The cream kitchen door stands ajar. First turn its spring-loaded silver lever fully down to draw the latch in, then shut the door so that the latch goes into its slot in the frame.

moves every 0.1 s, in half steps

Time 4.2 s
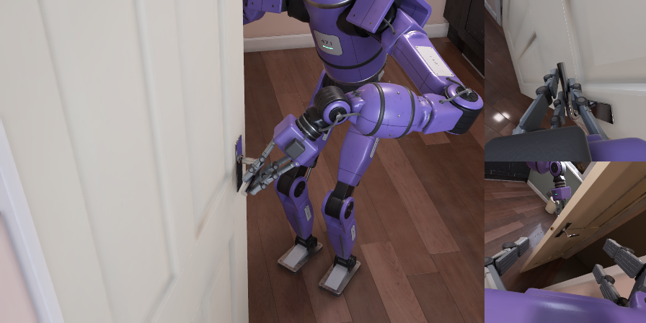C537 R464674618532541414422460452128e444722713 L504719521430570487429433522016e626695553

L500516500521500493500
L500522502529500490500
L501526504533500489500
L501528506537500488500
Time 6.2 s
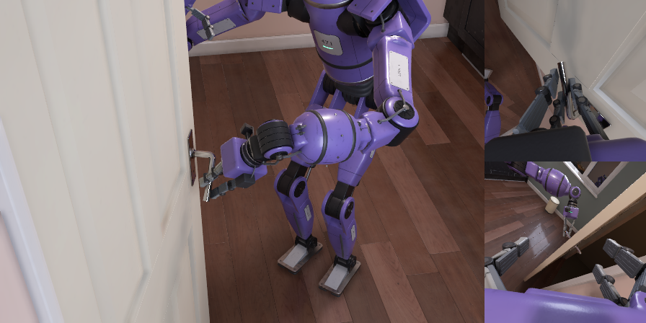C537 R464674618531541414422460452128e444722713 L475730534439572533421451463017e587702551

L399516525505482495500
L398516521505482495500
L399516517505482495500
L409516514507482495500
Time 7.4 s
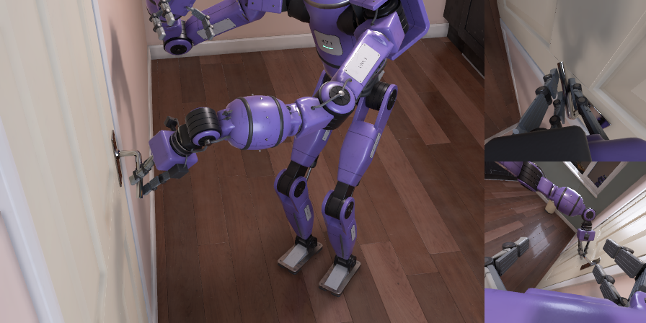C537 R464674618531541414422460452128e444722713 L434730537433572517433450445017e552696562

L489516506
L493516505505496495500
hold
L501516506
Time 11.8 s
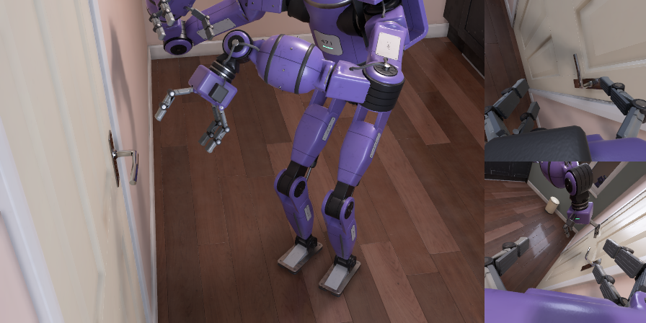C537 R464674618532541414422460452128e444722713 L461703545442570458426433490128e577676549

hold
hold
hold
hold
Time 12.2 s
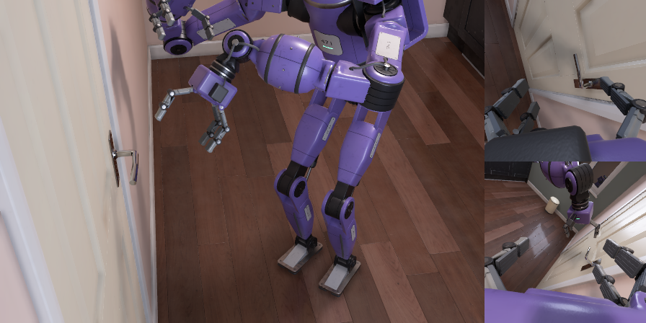C537 R464674618532541414422460452128e444722713 L461703545443570458426433490128e577676549

hold
hold
hold
hold
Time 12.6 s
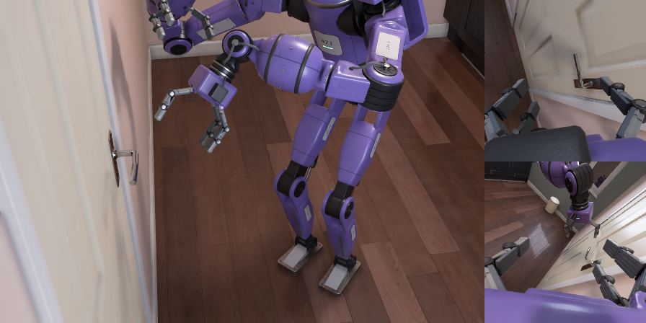C537 R464674618532541414422460452128e444722713 L461703545443570458426433490128e577676549

done
